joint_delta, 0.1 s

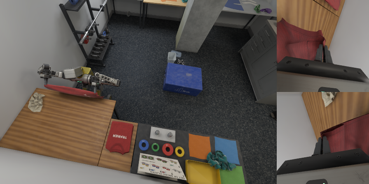R joints 146 81 -71 133 -73 107 -35, 285 -301 1118, 78 0 -63, -63 0 -78, 3. L joints 146 84 -72 131 -74 106 -40, 288 317 1118, 78 -1 -63, 63 -1 78, 4. Torso joints 246. Base. Camera 880 902 2361, -48 -6 -87, -16 99 2

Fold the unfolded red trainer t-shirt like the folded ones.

R458490476490459473487499 L459494477489462468487502 B500500500
